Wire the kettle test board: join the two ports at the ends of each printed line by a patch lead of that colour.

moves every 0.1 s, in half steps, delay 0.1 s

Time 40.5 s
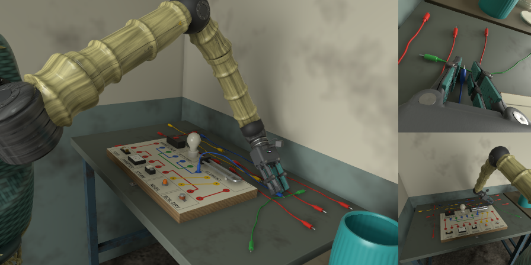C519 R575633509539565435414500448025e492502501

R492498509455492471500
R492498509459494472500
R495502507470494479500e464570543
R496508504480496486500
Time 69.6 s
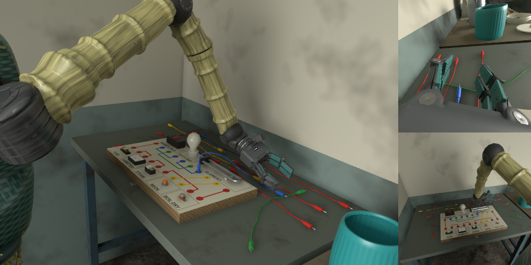C519 R573621502566540437425541447060e483496504

hold
hold
R501506507492498509491
R503514516485496519477
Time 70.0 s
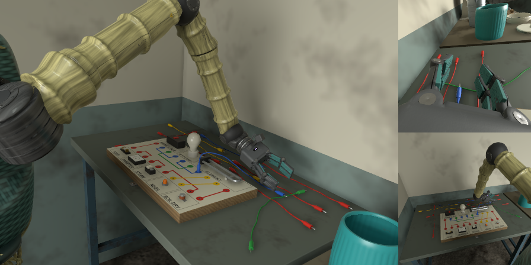C519 R573622503566540437425541447060e487495501

R503524524477494526500
R504530531473494530479
R504532531471494531500
R504534526474494528500e528548504
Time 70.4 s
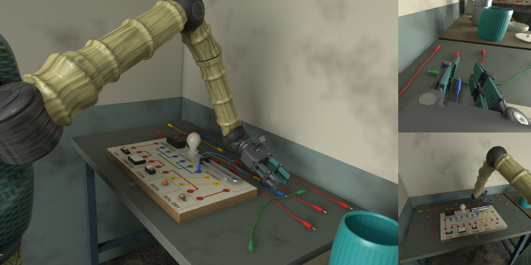C519 R574626507562541433422518440026e491501502

R502534514485496516500e520540504
R500530506494496505500e510528505
R499518501499498501500e504516504
hold
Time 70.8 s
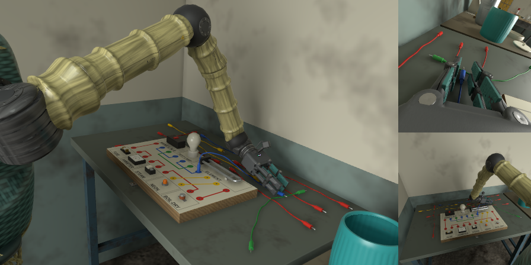C519 R575633511558540430423500436026e495510503

hold
hold
hold
hold
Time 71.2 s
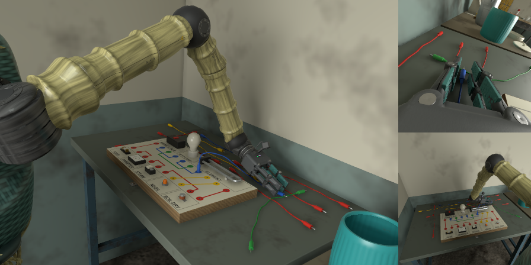C519 R574633511558540429423500436025e495511503

hold
hold
hold
hold
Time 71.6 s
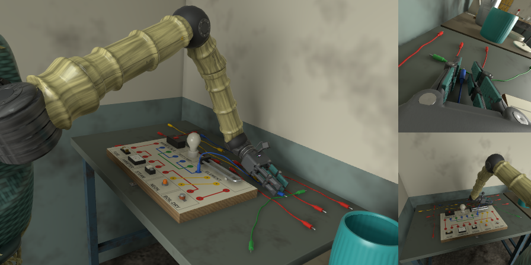C519 R574633511558540429423500436025e495511503

hold
hold
hold
hold
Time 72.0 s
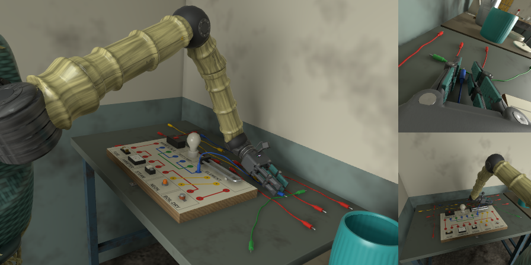C519 R574633511558540429423500436025e495511503

hold
hold
hold
hold
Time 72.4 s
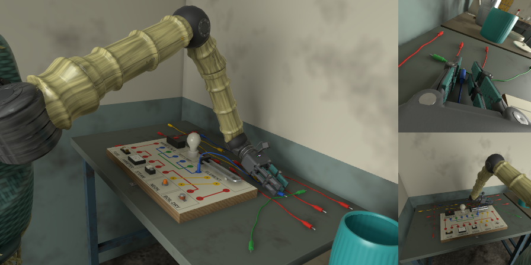C519 R574633511558540429423500436025e495511503

hold
R500500500
R500496500
R499498501497500497500
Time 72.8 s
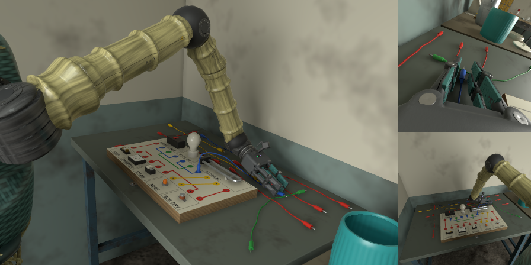C519 R574633511558540429423500436025e495510503

R497500503493500493500
R496500504489500491500
R496498504491500492500
R499502501493500495500
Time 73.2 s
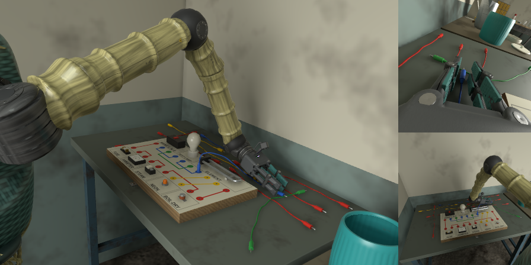C519 R574633512560535428423500436026e493513506

R500506500
hold
R499506499500500500474
hold
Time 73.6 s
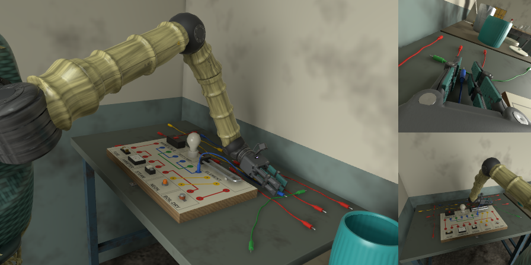C519 R574633512560531427423500436026e492515508

hold
R499504499
hold
Re516502488
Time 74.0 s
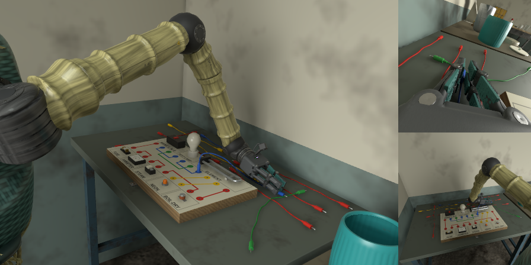C519 R574633512560532427423500436010e492515508

Re531502478
Re533500473
Re531502475
R499486499
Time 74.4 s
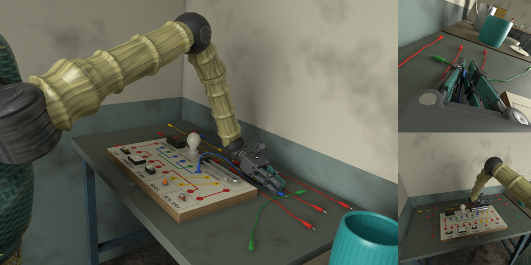C519 R574633512560532427423500436010e497515504

R497462500503502503500e495464488
R487442506516508512500e502430463
R472434511534516523500e525406426
R465442512550522525500e541398396
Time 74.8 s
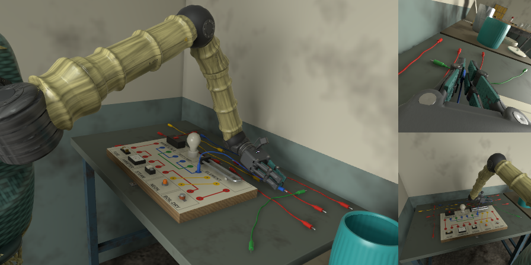C519 R573627512558537427422500438010e498507499

R462450515561526523500
R452458516567528515500
R442460517568530504500
R429464510564532491500e495414405
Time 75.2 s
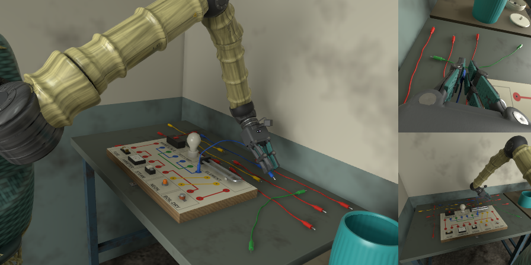C519 R565616515539572442412511454010e505486476

R419472508562536482500
R404480503554544476500
R391484498544550474500
R384488496534552475500e399438531
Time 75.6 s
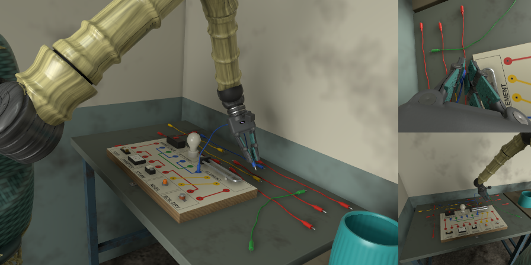C519 R548610517537587469407536489010e498468463

R384490494531554480500e403450533
R384494491530556489500e415456519
R383496492533556498500e430460503
R387496512538556504500e444466494
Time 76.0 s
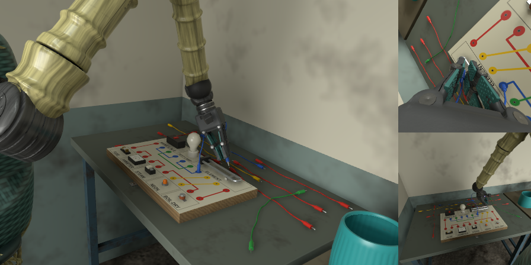C519 R523608516540588475418546535010e477456470

R399496537542556505500e451472496
R421500571545554505500e456486510
R442502597547552504500e453498529
R454504614544550501500
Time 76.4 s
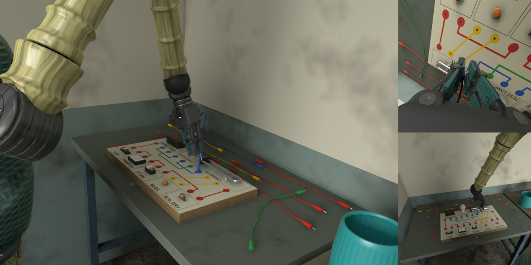C519 R502608523531595489441528576010e464451471

R455506615540550497500
R447518593530552495500e411524574
R435534566520556498500e417532575
R457546536511540501500e441536566
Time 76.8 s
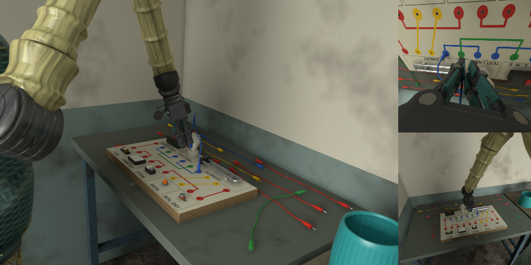C519 R492609545532595504474505597010e448454484

R488548516504518499500e476536548
R504534504501506501500e501524526
Re502510509
hold
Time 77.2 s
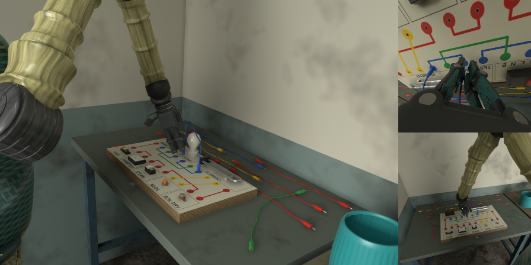C519 R487619550532595502494500600010e440461495

R497498500
hold
hold
hold
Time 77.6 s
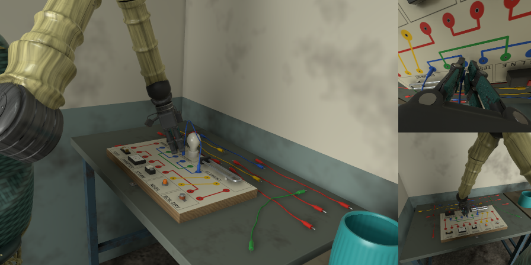C519 R487619550532595502494500600010e440461495

hold
R497506500
R497514500
R499516499
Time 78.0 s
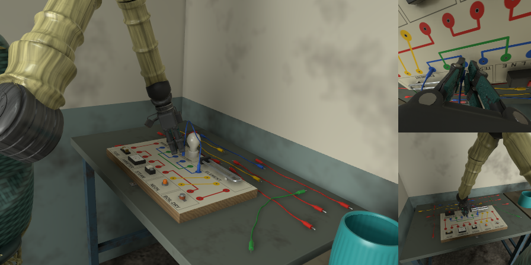C519 R487620550532595502494500600010e440461496

R500514500
R499514499
R500514500
hold
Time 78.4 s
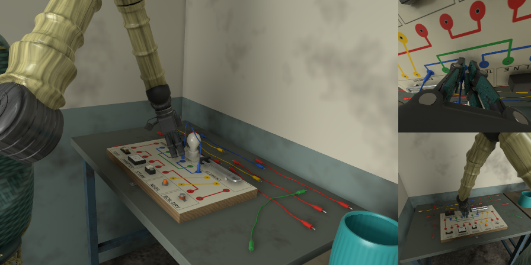C519 R487623550532595502494500600010e439463498

hold
hold
R500508500
R500514500
